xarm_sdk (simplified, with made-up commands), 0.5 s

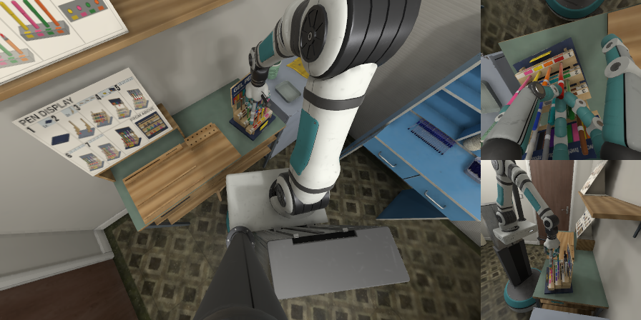R 520 49 1062, 0 -1 -100, 59 81 0, 6, tips 0 -11 146, 89 -29 145, 7 9 146, -6 8 147, -89 -29 145. Base. Camera -2 181 1706, 36 -4 -93, -11 -99 0
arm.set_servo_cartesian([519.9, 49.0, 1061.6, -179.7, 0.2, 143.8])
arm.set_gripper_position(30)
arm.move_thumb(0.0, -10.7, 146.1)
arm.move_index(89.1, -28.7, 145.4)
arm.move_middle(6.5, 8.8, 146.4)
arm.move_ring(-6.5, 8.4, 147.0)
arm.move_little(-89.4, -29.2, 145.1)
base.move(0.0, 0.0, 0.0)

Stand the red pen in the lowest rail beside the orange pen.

arm.set_servo_cartesian([519.8, 49.2, 1056.7, -179.8, 0.3, 143.8])
arm.set_gripper_position(0)
arm.move_thumb(0.0, -4.0, 142.3)
arm.move_index(88.8, -28.6, 145.5)
arm.move_middle(3.0, 4.0, 142.7)
arm.move_ring(-2.5, 3.1, 143.1)
arm.move_little(-89.3, -29.2, 145.2)
base.move(0.0, 0.1, 0.0)
